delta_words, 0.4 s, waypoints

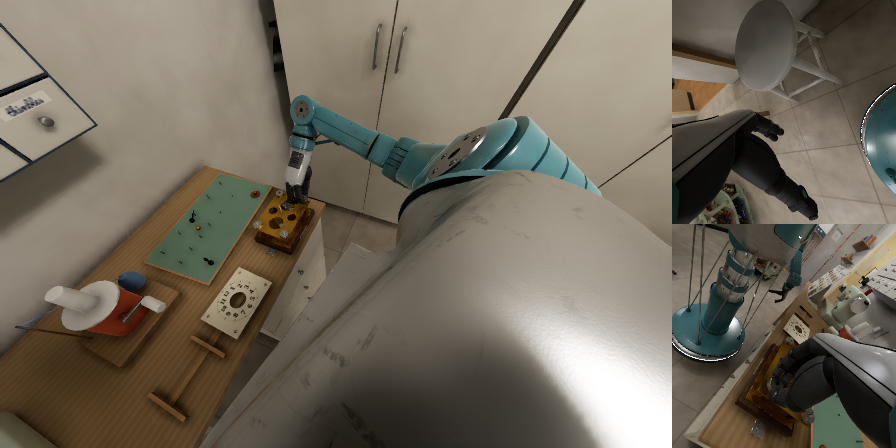R -98 501 434, 1 100 0, -43 0 -90, 14, tips 14 31 124, 24 61 125, 7 60 125. L -203 751 -303, 58 77 -27, 81 -51 28, 96, tips 15 12 123, 21 -106 124, 4 -106 125. Base. Camera 1362, 0 83 56, 100 0 0

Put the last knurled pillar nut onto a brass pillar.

R down 10 close 6t501501500i499499500m500500500 L right 0 B500500500
